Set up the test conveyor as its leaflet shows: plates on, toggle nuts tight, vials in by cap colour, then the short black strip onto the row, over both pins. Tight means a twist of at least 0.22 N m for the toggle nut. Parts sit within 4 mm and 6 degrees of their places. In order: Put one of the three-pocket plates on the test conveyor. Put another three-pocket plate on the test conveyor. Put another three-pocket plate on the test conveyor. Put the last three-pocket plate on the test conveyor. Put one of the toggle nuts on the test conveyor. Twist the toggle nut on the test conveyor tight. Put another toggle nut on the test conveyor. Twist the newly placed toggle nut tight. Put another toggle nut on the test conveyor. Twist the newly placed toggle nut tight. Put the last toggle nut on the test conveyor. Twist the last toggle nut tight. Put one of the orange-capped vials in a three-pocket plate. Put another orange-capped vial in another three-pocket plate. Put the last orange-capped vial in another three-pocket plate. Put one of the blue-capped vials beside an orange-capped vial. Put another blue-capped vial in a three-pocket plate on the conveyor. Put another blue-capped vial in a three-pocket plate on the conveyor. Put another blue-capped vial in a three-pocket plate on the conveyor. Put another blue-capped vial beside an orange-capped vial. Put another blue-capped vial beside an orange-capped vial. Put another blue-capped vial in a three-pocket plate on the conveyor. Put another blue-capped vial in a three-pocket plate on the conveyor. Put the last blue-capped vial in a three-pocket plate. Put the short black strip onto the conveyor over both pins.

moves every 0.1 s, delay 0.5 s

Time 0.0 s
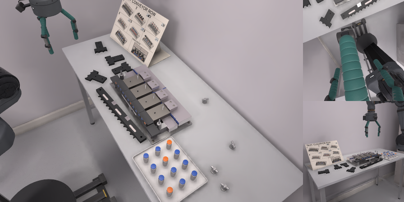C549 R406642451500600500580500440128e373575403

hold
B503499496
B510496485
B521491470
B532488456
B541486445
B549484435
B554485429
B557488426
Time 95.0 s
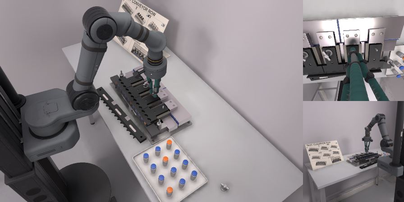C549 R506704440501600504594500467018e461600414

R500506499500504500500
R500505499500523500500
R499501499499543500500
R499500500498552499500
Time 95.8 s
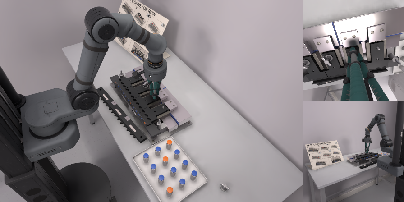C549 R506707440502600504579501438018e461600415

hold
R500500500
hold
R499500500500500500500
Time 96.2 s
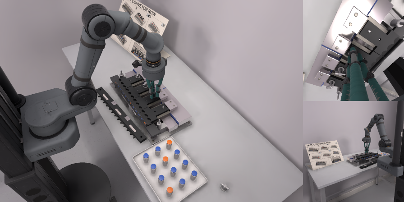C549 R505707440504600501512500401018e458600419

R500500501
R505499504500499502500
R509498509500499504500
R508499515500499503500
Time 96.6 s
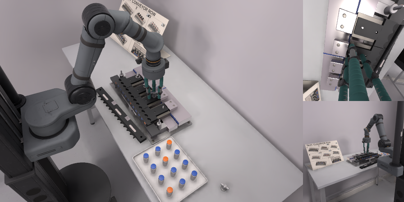C549 R505707440504600500502500400044e458600420

R506500520
R509500519
R515500513
R519500504
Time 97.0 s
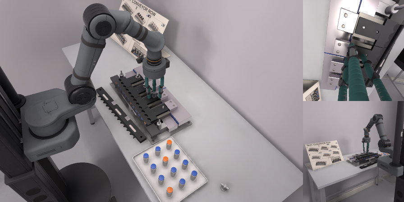C549 R507706442501600500502500400044e461602421

R520500497
R525500491
R525500485
R503500472
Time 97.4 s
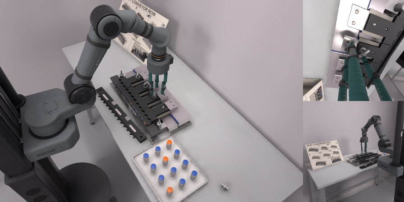C549 R511706448500600500503500400044e465605425

R476500467
R464498488
R468498516
R483501529499500501500
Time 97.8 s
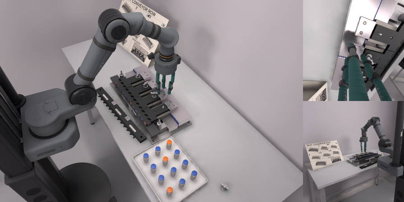C549 R521706445500600500503500400044e472608423

R497502526
R508501518
R515500512
R519500505
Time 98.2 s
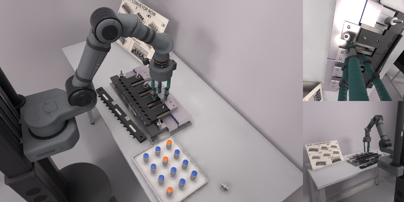C549 R509706440501600501503501400044e463602420

R520500497
R526500490
R526500484
R504500472
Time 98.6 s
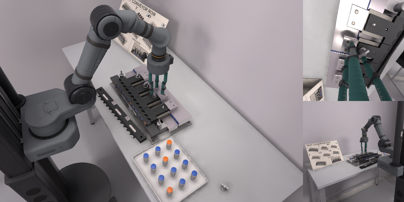C549 R511706448500600500503500400044e465605425

R476500467
R464498488
R468499516
R483501529
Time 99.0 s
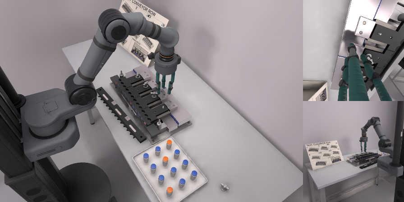C549 R520706445500600500503500400044e472608423

R497501526
R508500518
R515500513
R519501505
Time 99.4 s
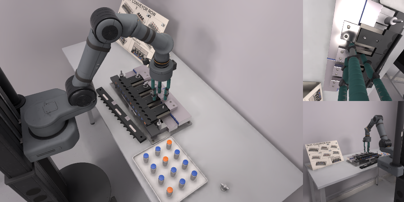C549 R509706440501600501503501400044e463602420

R521501497
R526500490
R526500484
R503500472
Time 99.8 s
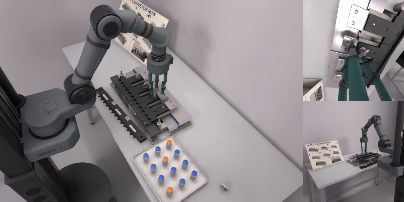C549 R511706448500600499503499400044e465605425

R476500467
R464498489
R468498516
R483501529
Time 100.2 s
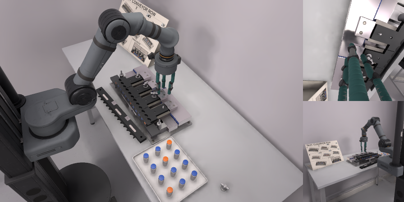C549 R521706445500600500503500400044e472608423

R497502525
R509500518
R516500512
R519500505
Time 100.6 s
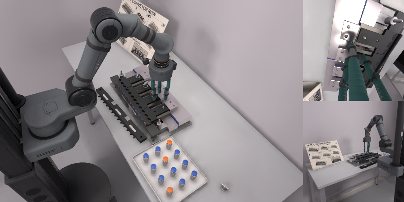C549 R509706440501600501503501400044e463602420

R520500497
R525500490
R526500484
R504501472
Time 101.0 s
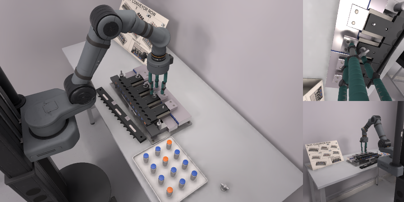C549 R511706448500600499503499400044e465605425

R477500467
R464498488
R468498516
R483501530
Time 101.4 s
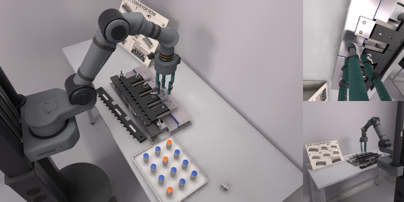C549 R520706445500600500503500400044e472608423

R497502526
R508501518
R516500512
R519500504
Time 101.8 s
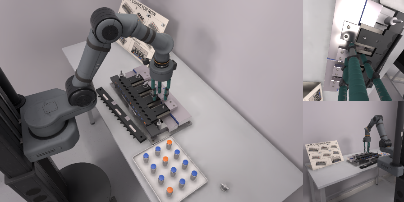C549 R509706440501600501503501400044e463602420

R520500497
R526500490
R526500484
R504501472
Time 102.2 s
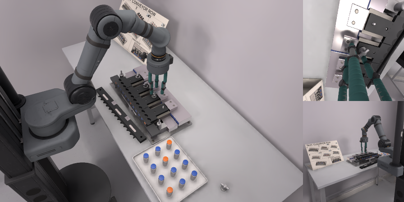C549 R511706448500600499503499400044e465605425

R478500465
R476498474
R489498490
hold
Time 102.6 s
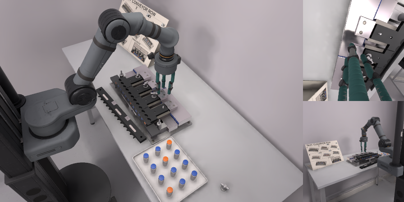C549 R521706445500600500503500400044e472608423

hold
R489501512500507501500
R478502520500513500500
R478501515499510500500
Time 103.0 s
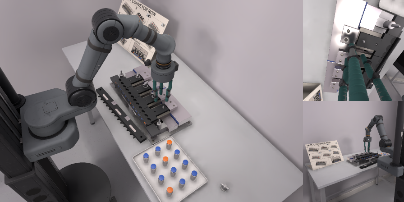C549 R514706435501600501503501400044e466603417

R485500503499504500460
R494500497500501500460
R498500498501500500460
R499500500500500501462
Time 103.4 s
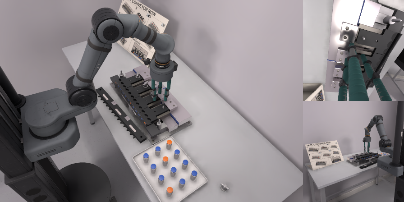C549 R510707439500600500493500400044e464603420

hold
hold
hold
hold
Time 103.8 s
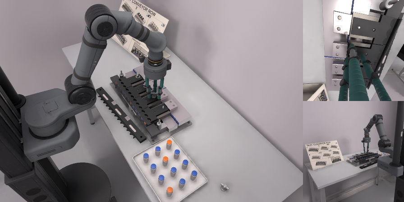C549 R506707440500600500489500401031e460601420

hold
R501500500
R501500500500503500500
R501500500499523500500
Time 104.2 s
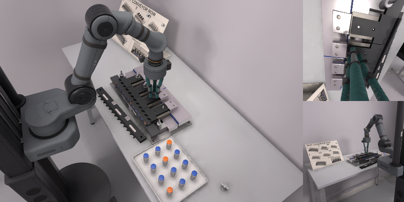C549 R505707440500600500489500401019e461601420

R500500501499544500500
R500500501499554500500
R500500501499557500500
R500500501499557500500
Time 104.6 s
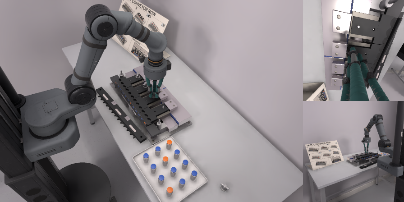C549 R505707440499600501488501401018e461601420

R500500501499557500500
R501500501499557501500
R501500501499556501500
R501500501499556501500
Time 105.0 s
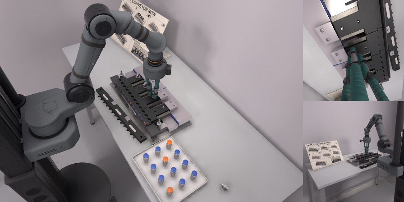C549 R505707440500600501425500433018e459602422

R501500501499555501500
R501500501499544501500
R501500500499533501500
R501500500500518501500
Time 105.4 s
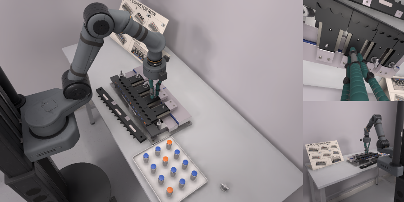C549 R505707441500600501401500511018e458602425

hold
R500500500500503501500
hold
hold
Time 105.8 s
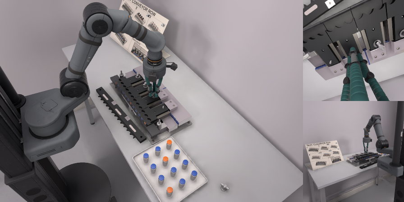C549 R505707441501600500428500569018e457603427

R500500500500502501516
hold
hold
hold
hold
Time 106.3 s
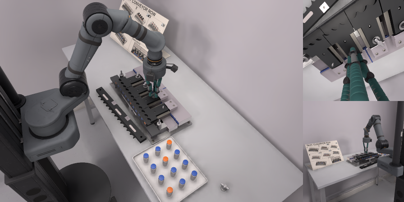C549 R505707441501600500431500573018e457603427

hold
R503486495500499500500
R508473488500497500500
R518475471500491499500
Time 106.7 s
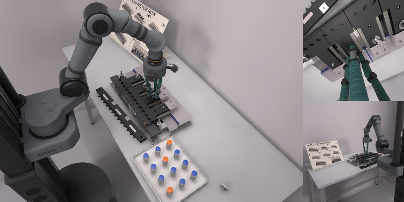C549 R505707441500600500432500574034e457603427

R529485453499485498500
R535495445499481498500
R535501446499479499500
R534503447499476498500
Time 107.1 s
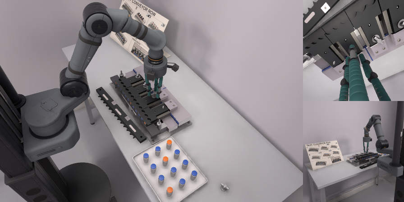C549 R507701440500600500431500573035e456602425

R534504446498474497500
R535506445497472496500
R535507446497471496500
R535508446497471497500
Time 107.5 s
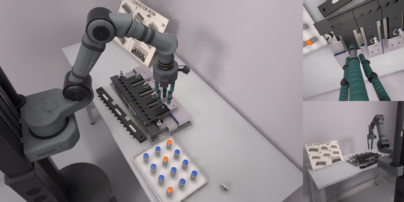C549 R520698418503600499415503552034e464603413

R534509446497471497500
R534510446496470497500
R534511447496471497500
R534512447496472497500
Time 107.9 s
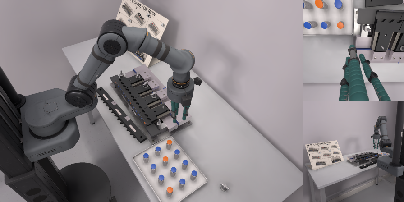C549 R535700395507600498401507514034e475607400

R534514448496473496500
R534516448496475496500
R533517450496477497500
R531519454496481498500
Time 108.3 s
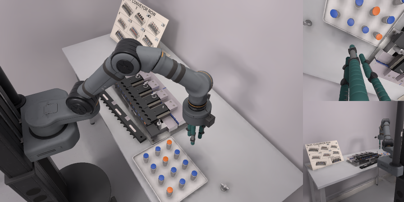C549 R549704372511599496405509470034e487614385

R527521460497484498500
R520522471497488498500
R514521481498492498500
R508512493
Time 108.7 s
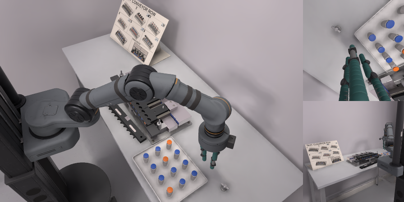C549 R563711349515599496423509437034e497627368

R504504498
hold
R500500500500500499500
hold
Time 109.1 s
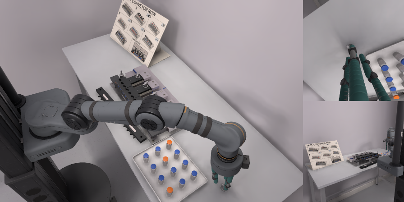C549 R572720336517598495436507424034e503644357

hold
R504509501500501500500
R506518500500502500500
R505518500
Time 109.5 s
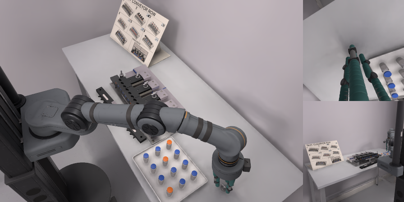C549 R573721335518598495437507423034e504645357

R503510499
R501503500
hold
hold
